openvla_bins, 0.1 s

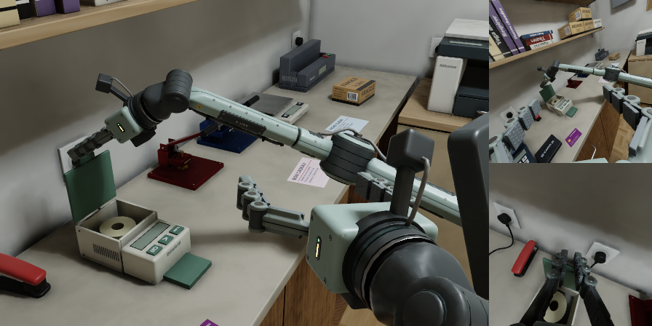R -312 -26 908, -81 39 43, 24 -44 86, 14. L 62 21 489, -25 -30 92, 97 -2 26, 116. Camera 609, 0 -89 -46

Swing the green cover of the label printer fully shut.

141 136 124 127 130 123 30 128 128 128 128 128 128 255
